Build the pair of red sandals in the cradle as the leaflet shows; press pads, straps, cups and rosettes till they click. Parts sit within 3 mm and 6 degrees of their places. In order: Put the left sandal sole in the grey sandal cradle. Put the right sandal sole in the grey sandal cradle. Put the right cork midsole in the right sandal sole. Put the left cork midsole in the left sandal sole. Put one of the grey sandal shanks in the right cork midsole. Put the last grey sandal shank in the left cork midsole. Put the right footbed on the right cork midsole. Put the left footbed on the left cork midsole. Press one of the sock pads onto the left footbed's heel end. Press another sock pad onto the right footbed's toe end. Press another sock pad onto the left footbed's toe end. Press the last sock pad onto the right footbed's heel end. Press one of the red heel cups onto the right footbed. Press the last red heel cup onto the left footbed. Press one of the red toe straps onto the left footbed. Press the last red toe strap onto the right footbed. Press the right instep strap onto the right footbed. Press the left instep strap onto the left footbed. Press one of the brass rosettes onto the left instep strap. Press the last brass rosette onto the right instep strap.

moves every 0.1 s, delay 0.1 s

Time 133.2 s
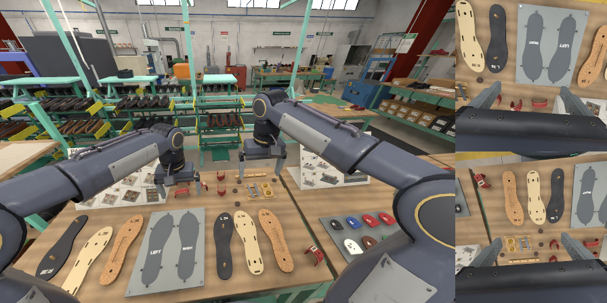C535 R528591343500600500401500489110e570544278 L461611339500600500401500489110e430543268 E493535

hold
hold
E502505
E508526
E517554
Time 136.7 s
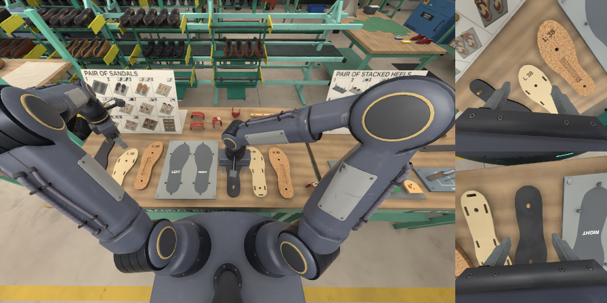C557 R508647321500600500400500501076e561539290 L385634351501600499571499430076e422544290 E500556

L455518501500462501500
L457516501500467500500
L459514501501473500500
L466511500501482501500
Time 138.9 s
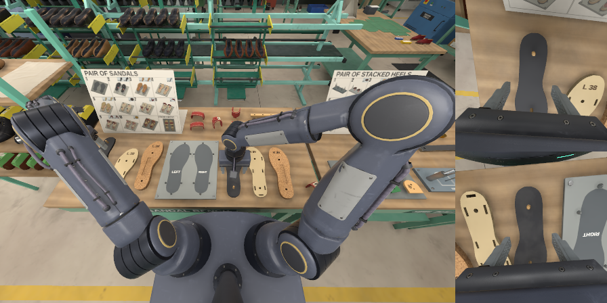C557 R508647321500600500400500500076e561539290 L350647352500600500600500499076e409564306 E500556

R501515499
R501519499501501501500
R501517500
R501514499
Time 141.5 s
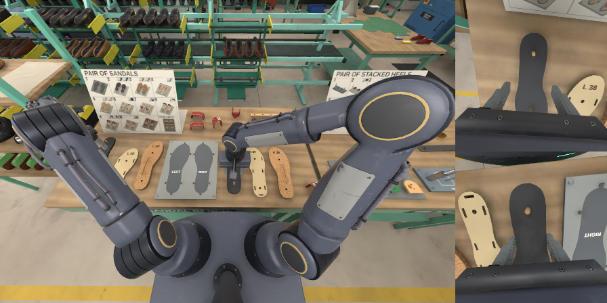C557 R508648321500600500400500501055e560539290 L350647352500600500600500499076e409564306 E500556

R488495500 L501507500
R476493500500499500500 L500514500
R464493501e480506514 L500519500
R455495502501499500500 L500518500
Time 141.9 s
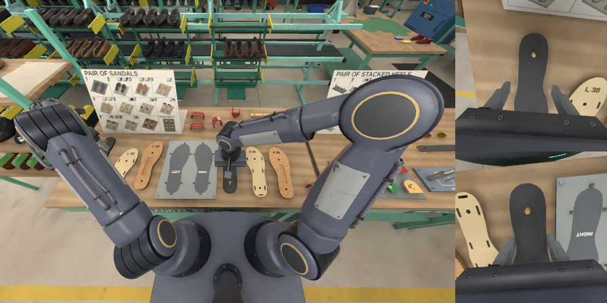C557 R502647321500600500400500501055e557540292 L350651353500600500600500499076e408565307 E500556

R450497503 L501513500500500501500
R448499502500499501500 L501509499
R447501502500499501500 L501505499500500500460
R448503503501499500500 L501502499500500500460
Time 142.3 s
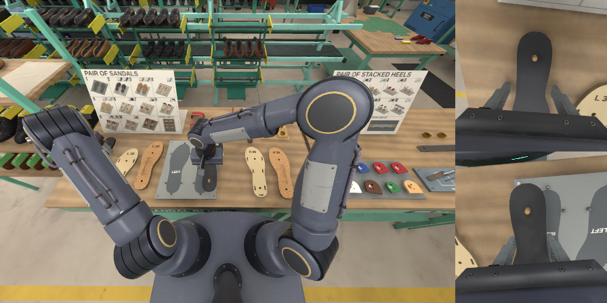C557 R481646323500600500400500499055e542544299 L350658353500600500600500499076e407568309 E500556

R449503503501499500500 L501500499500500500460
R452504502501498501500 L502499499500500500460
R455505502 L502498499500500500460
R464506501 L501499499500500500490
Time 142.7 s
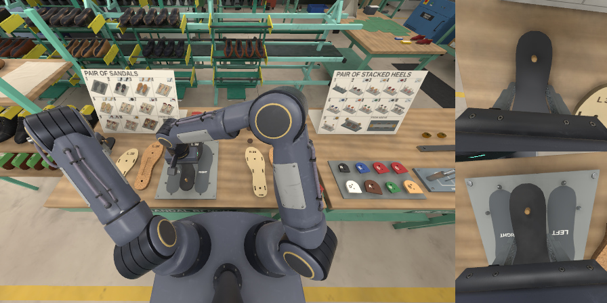C557 R458648324501600500400501497055e524552302 L350659353500600500600500499056e407568309 E500556

R475506501 L501498499500500500490
R485504501 L501498499500500500490
R492502500500500500500
R496501499
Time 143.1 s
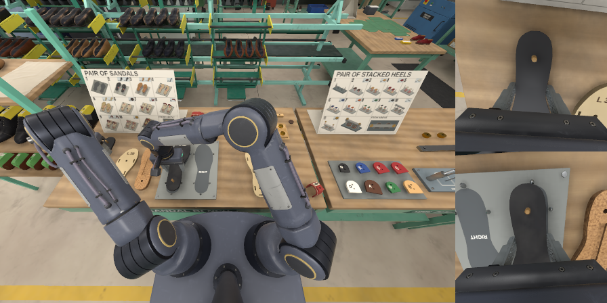C557 R446650325500600501400500497055e514559303 L350659353500600500600500499056e408568309 E500556

R497501499 L501498499
L501494499
L501489499
L501482499
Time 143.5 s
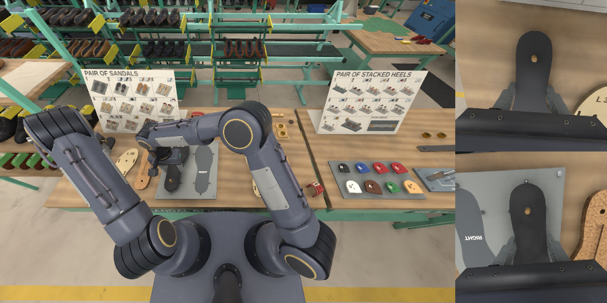C557 R444651325500600500400500497055e512560303 L350658353500600500600500499056e408568309 E500556

L501476499
L501479499
L501486499
L501493499
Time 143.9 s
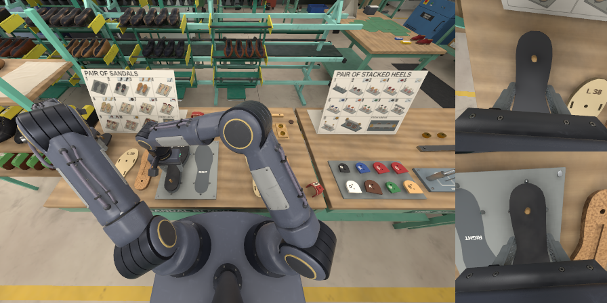C557 R444651325500600500400500497055e512560303 L350650353500600500600500499056e409565307 E500556

hold
hold
hold
R501502499
R502504499500500501500
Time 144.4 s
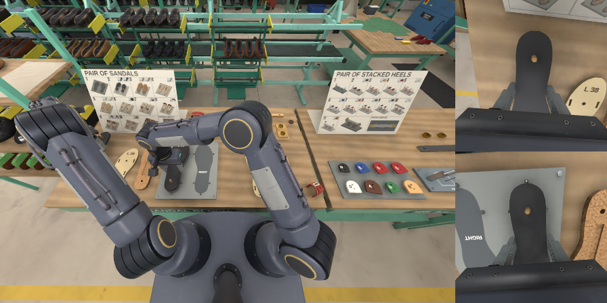C557 R444651325500600500400500497055e512560303 L350648353500600500600500499056e409565307 E500556

R502505499
R501505499
R501506499e498506504
R501506499e499505504
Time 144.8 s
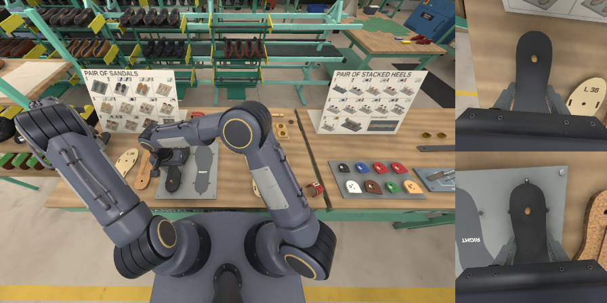C557 R444654325500600500400500497055e512561304 L350649353500600500600500499056e409565307 E500556

R501503499
hold
hold
R501499499500500500520
hold
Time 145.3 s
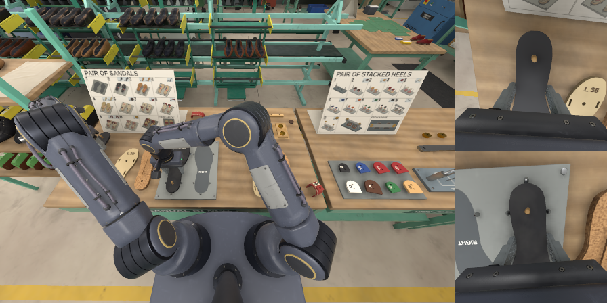C557 R444656325500600500400500497055e512562305 L350648353500600500600500499056e409565307 E500556

hold
hold
hold
hold
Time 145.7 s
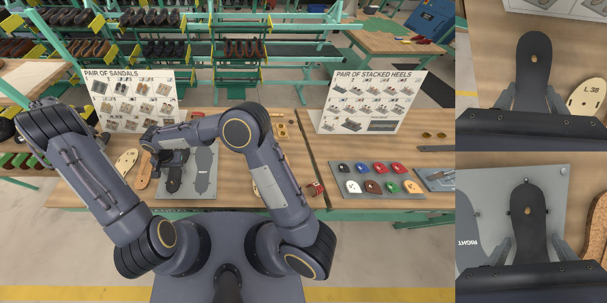C557 R444656325500600500400500497075e512562305 L350648353500600500600500499056e409565307 E500556

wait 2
R502494499 L507497497
R504489499 L514495496500502500500
R512487498 L525493494500506500500
R523487498 L535492491500512500500
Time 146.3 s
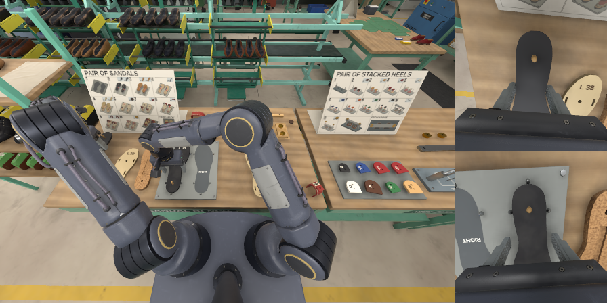C557 R445653325500600500400500497075e513561304 L354648352500600500600500496056e411562306 E500556

R537489498500501500500 L544492490500522500500
R547492497 L549493489500532500500
R553493497500501500500 L551494488499539500500
R553494497500501500500 L550495488499541500500
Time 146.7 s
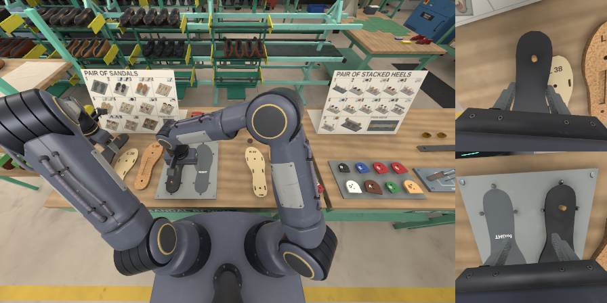C557 R462649324499600500400499498075e525552303 L373645348499600500591501458056e419550297 E500556

R554495497 L551496488500542500500
R554496496500501499500e541486491 L551496488500542499500
R553496496500502499500e540488490 L550496488499542499500
R552496497 L550497489499541500500
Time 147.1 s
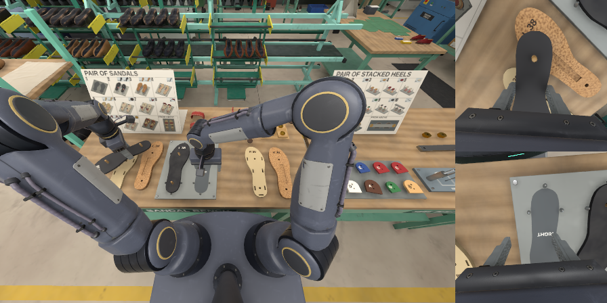C557 R485647323499600501400499500075e543544299 L395644343500600500547500412056e423542285 E500556

R554496497500501500500 L551497489500542500500
R554496496500501500500 L550498488500542499500
R553496497 L550498488500541499500
R554497497500501499500 L551499488500542500500
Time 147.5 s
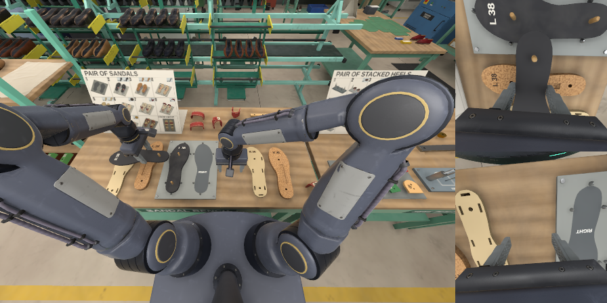C557 R508646322499600501400499501075e560539291 L417644338500600500484500401056e425538277 E500556

R554498497500502499500 L551499488500542500500
R552498497 L550500488500541500500
R553498497500501500500 L550500488500542500500
R554498497500501499500 L550501489500542500500
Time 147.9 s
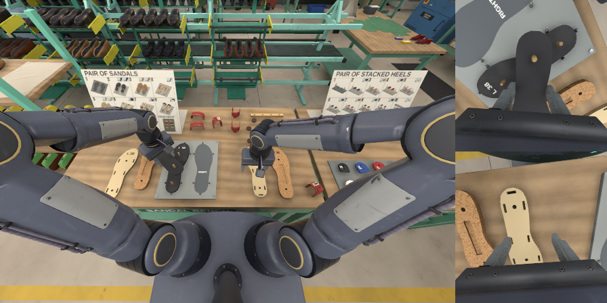C557 R532645321499600501400499503075e573537278 L439644333500600500427500431056e426536273 E500556

R552500497500502499500 L548503489500540500500
R551501497 L548505489500539500500
R544502497 L544506489500532500500
R534503497 L539507490500524500500
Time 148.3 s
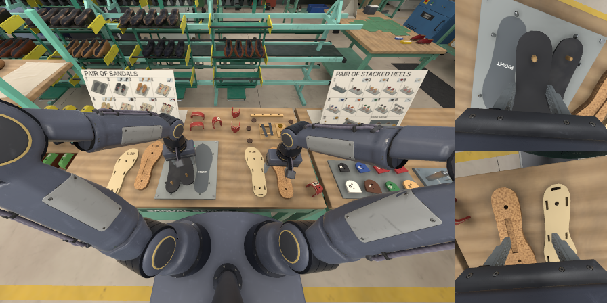C557 R554645320499600501400499505075e580536266 L460646329500600500401500485056e429536276 E500556

R522504498 L531507493500514499500
R514503499 L523508494500507499500
R507501499 L515506496500503500500
R504500499 L508504497500501500500
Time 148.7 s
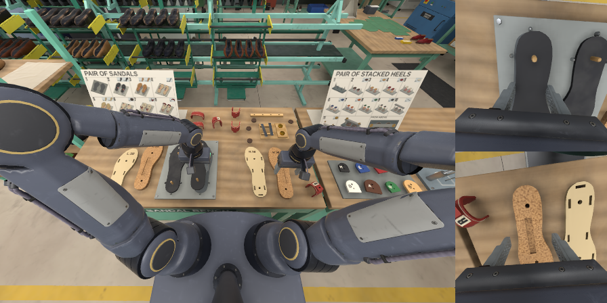C557 R563647319499600501400499505075e581536263 L472650326500600500400500505056e434537282 E500556

L504502498
L502501499
L501500499
hold
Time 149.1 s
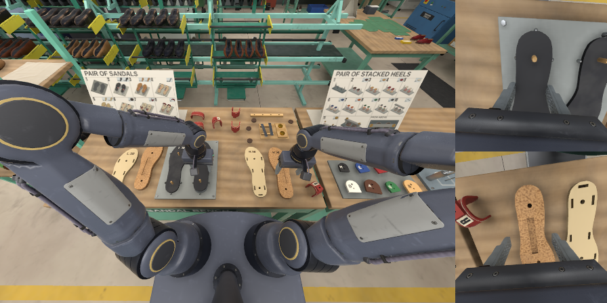C557 R564647319500600501400500505075e581536263 L474651325500600500400500505056e436537284 E500556

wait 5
R499500499 L499500500
hold
L499500499
R499499500
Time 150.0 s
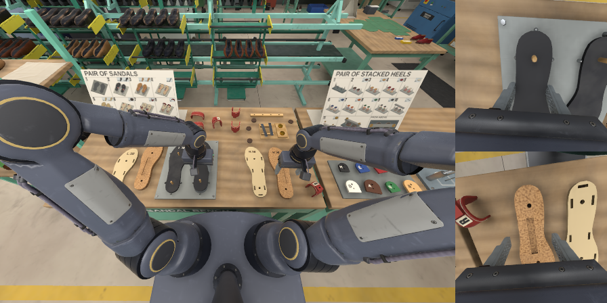C557 R563647319500600501400500505075e581536263 L474651325500600500400500505056e436537285 E500556

hold
R500500499
R500503498 L499502499501501500500
R499507498 L499506500
R499513498499500500500 L499507500
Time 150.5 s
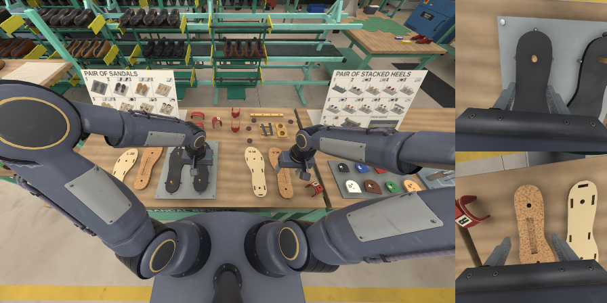C557 R563648319500600501400500505075e581536264 L474652325500600500400500505056e436537285 E500556

R499518498 L500506500501500500500
R499517499 L500506499
R500514499 L500506499
R500510499 L500504499
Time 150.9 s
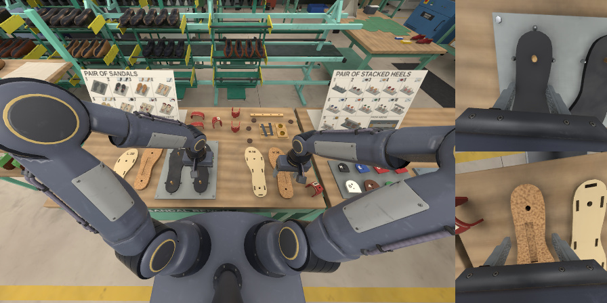C557 R563655319500600500400500505075e581538271 L474655326500600501400500506056e438538288 E500556

R500506499
R499502499
hold
hold
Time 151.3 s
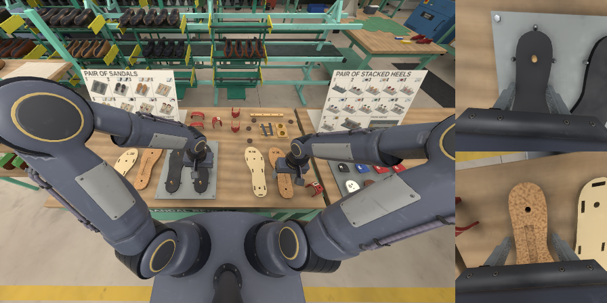C557 R563658319500600500400500505075e581538273 L474656326500600501400500506056e438539288 E500556

R500499499500500500460
R500499499500500500460
R500500499500500500460
R500500499500500500460
R500499499500500500460
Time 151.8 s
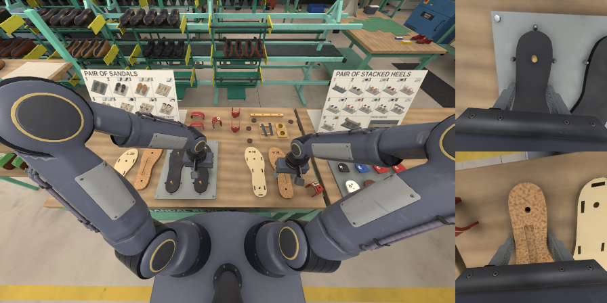C557 R563658319500600499400500505057e581538273 L474656326500600501400500506056e438539288 E500556

R500499499500500500490
R500499499500500500490
R499495499500500500490
R499490499
R500483499
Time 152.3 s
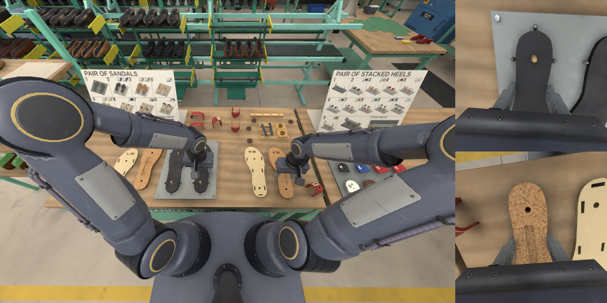C557 R563657319500600499400500505055e581538272 L474656326500600501400500506056e438539288 E500556

R500477499
R499481499
R500488500
R500494500
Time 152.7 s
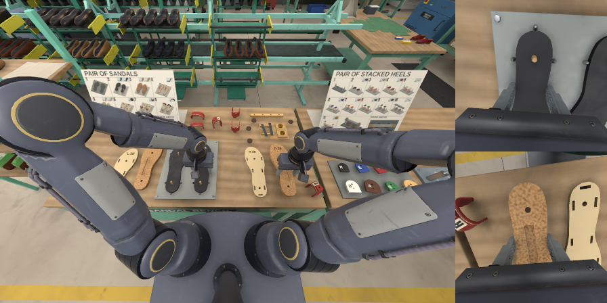C557 R563649319500600499400500505055e581536265 L474656326500600501400500506056e438539288 E500556

hold
hold
R500499499
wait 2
L500500499500500500520
hold
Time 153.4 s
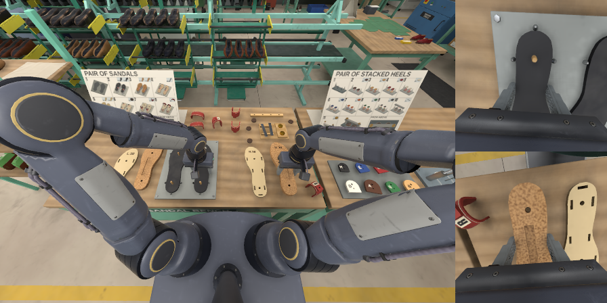C557 R563648319500600499400500505055e581536264 L474656326500600501400500506056e438538288 E500556

hold
hold
hold
hold
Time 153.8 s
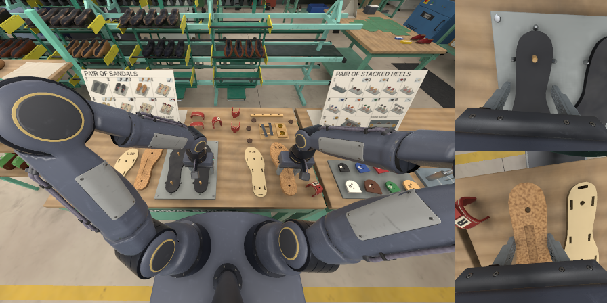C557 R563648319500600499400500505055e581536264 L474656326500600501400500506076e438539288 E500556

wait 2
R494497499 L499494499
R488495500 L498489499
R477493501 L491486500
R466493502 L482486501
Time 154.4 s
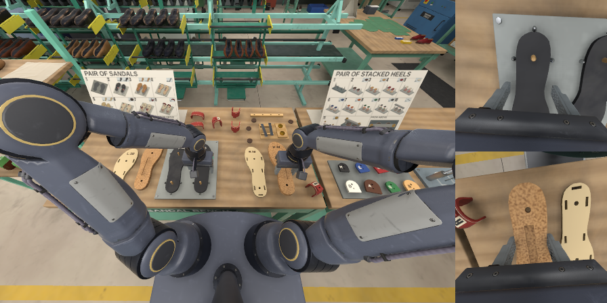C557 R559647319500600499400500505055e581536264 L473653325500600501400500506076e437538286 E500556

R456493503501500500500 L469487501500499500500
R451493504 L459490501
R448495504 L453492501500498500500
R448496504 L451493501
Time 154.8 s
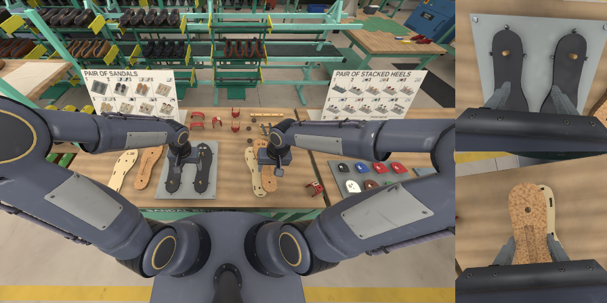C557 R540644321500600500400500505055e578536271 L459648327500600501400500505076e430537278 E500556

R450497504 L451493502500498500500
R449497504 L450494502
R450498504 L451495502499498501500
R450499504 L452496502499498501500
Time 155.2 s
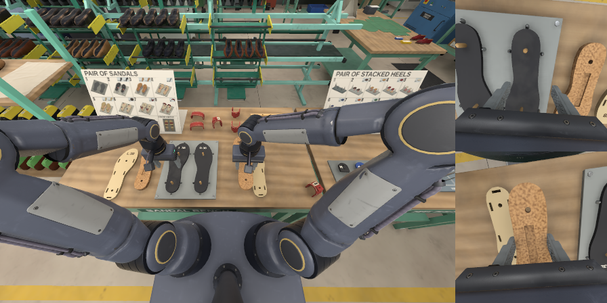C557 R517643324500600500400500505055e569538283 L437646328501600501400501502076e424536269 E500556

R451500504 L454497502500498501500
R451500503e470509523 L456498501500498501500
R454501503 L464501501
R458503503 L472503501
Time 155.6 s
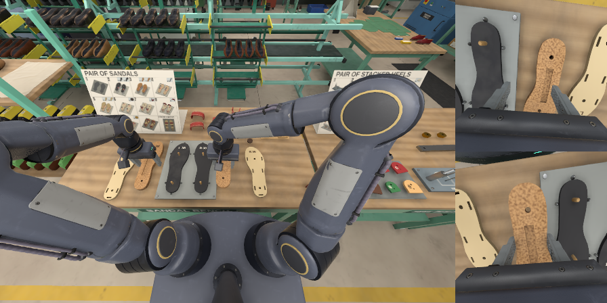C557 R496643325500600500400500505055e555541294 L417645329500600500400500499076e422537268 E500556

R467504502 L482504500
R477504501 L490503499500499500500
R487503501 L495502499
R493502501
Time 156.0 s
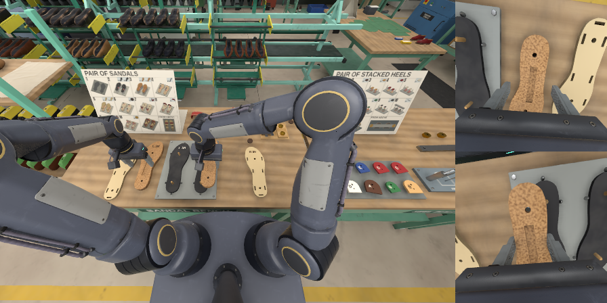C557 R482645327500600500400500505055e544545300 L410647329501600500400501498076e421538270 E500556

R496501500 L500500499
R498501499
R499500499
hold
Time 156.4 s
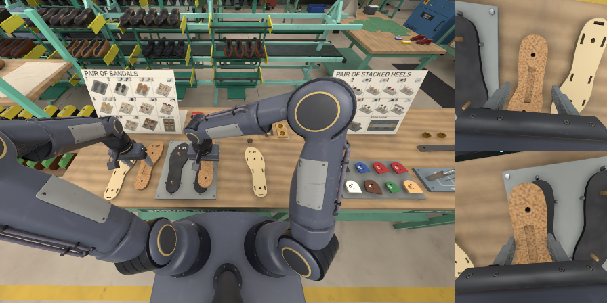C557 R480646327500600500400500505055e542546301 L409647329500600500400500498076e421538270 E500556

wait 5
R502499499 L502498499
hold
R502499499
hold
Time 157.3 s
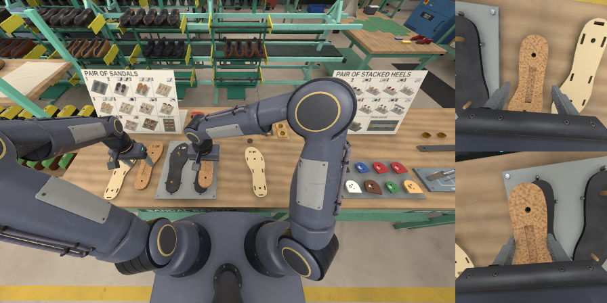C557 R481646327500600500400500505055e542546301 L409647329500600500400500498076e421538270 E500556

hold
R496500497 L501503500
R490501496 L501508500
R487503495 L501514499501500501500
R489505495 L501518499
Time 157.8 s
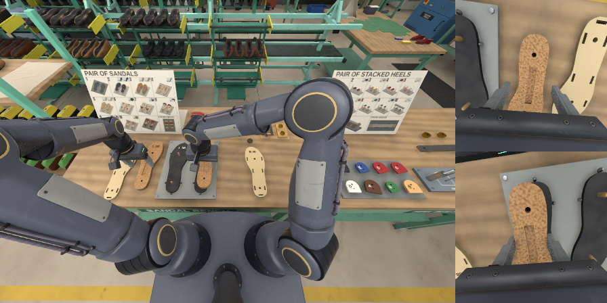C557 R478646326500600500400500505055e540546301 L409649330500600500400500498076e420538272 E500556

R494506497 L501517499
R498506499 L501514499
R501508499 L501510499
R501510499 L501506499500501500460
